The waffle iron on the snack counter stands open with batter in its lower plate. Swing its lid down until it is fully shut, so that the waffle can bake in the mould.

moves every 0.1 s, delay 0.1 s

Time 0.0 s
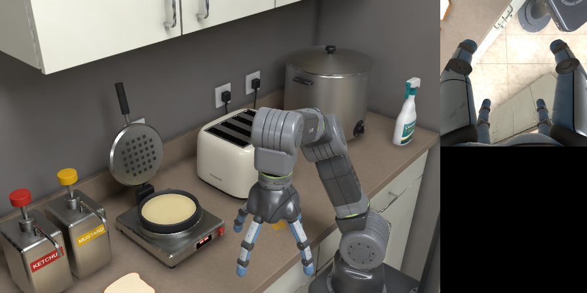C529 R522654428500600500571500430150t500414647i586500647m500586647r414500647e558635500

hold
R498498505500500502500t500506500i494500500m500494500r506500500
R495495513500500505500t500512500i489500500m500489500r511500500
R490491525500501509500t500511500i489500500m500489500r511500500
R486489536500502512500t500509499i490500499m500490499r510500499
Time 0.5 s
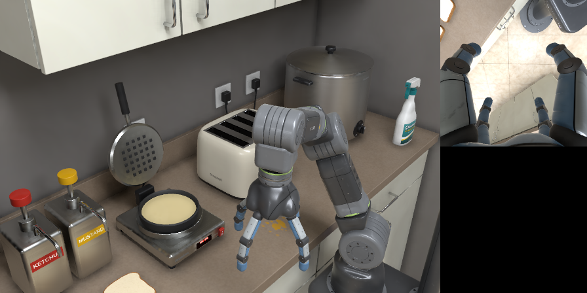C529 R521653430497600499571502430138t500423647i577500647m500577647r423500647e559635501

R483487547500502515500t500506500i489500500m500489500r511500500e515501539
R481486556500502517500t500505500i489500500m500489500r511500500e511506547
R480485562500502517500t500505500i488500500m500488500r512500500e508511552
R481486564500502517500t500507500i489500500m500489500r511500500
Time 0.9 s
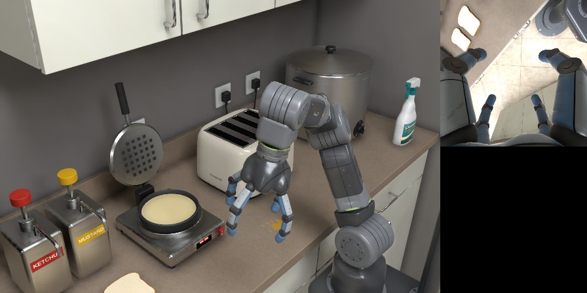C529 R514649447479598499568514428116t500432647i564500647m500564647r436500647e564635514

R481487564500502516500t500508500i489500500m500489500r511500500e521512547
R481488565500502516500t500508500i488500500m500488500r512500500e533509542
R480489565501502516500t500508500i488500500m500488500r512500500
R481490566501502515500t500509500i489500500m500489500r511500500
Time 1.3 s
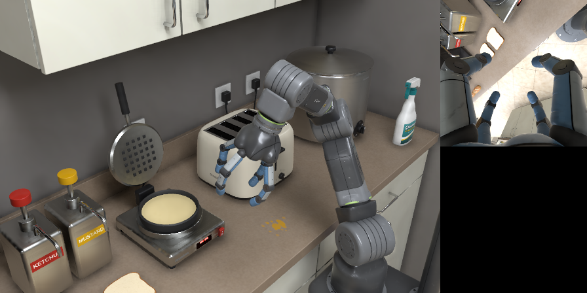C529 R505643472458591499562528426090t500443647i548500647m500548647r452500647e573640535

R480491565500502515500t500509500i495500500m500495500r505500500
R480491565500502515500t500511500i496500500m500496500r504500500
R480492565500502515500t500504500e515527537
R480493565501502515500t500505498i488500497m500488497r512500497e514529535
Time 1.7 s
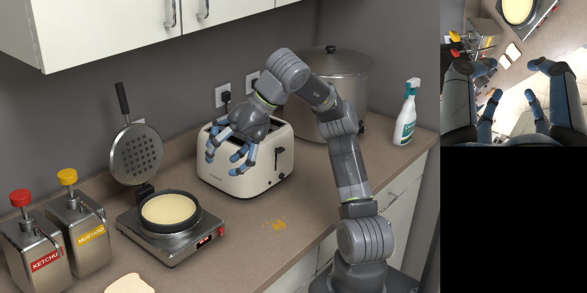C529 R498640492444583500555537425073t500453647i542500647m500542647r458500647e578646545

R479494565500502515500t500502500i499500500m500499500r501500500e513530533
R478495564500502516500t500505500m500501500r499500500e514530530
R477495564500502516500e514531528
R476495564500502516500t500506499i492500498m500492498r508500498e512531525
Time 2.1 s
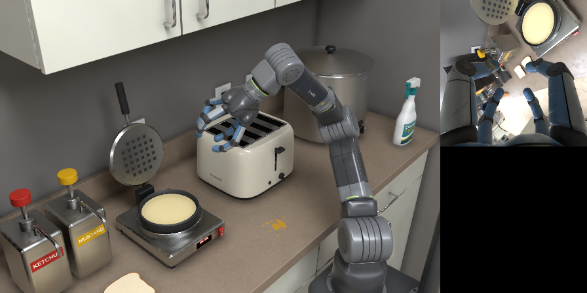C529 R490638515429571501545546424066t500458646i540500647m500539646r461500646e583656557

R474496564500502516500t500501500i501500500m500501500r499500500e510532523
R472496563500502517500i502500500e508533522
R471497562500502518500e505535521
R468498560500503520500e503536519
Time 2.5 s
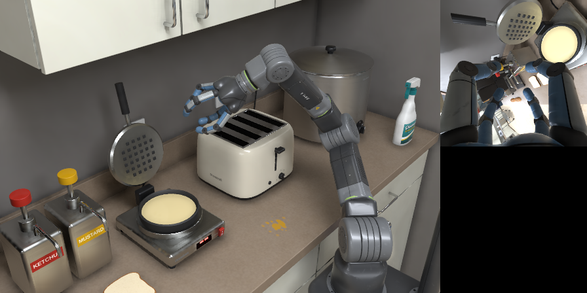C529 R480636537417556502534554423063t500460646i539500646m500539646r461500646e586667565

R465500557500503521500e506532516
R461501553500503522500e514523511
R460502546500503522500e518511505
R461503535500502521500e518503501
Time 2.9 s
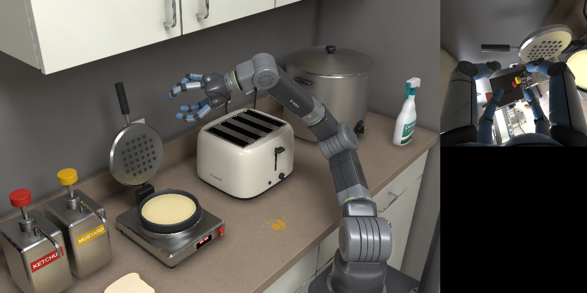C529 R467635557406534505517560422065t500460646i540500646m500540646r460500646e588678571

R467503523500502518500e514497499
R473503512500501515500e511492497
R482502506500501510500e507491496
R490502502
